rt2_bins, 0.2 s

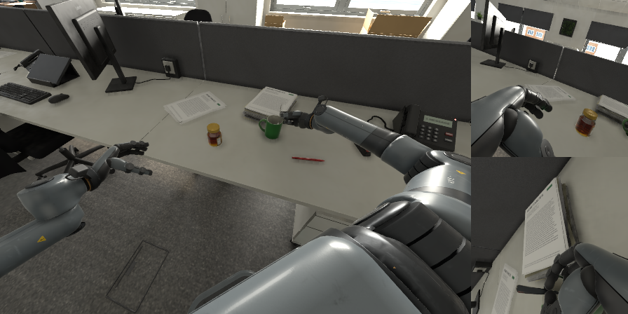R 633 -512 850, 68 73 -7, 56 -58 -59, 0, tips 17 35 107, 24 51 109, 6 44 69, -13 41 62. L 560 75 902, 4 -83 -56, -99 5 -14, 88, tips 17 6 124, 28 -99 125, 6 -99 124, -17 -99 121. Camera 121 -34 1304, 60 -29 -75, -44 -90 0

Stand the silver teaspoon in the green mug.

0 127 128 126 123 117 128 255 128 128 128 128 128 128 128 128 128 128 128 128 128 128 128 128 128 128 20 128 128 128 128 128 128 128 128 128 128 128 128
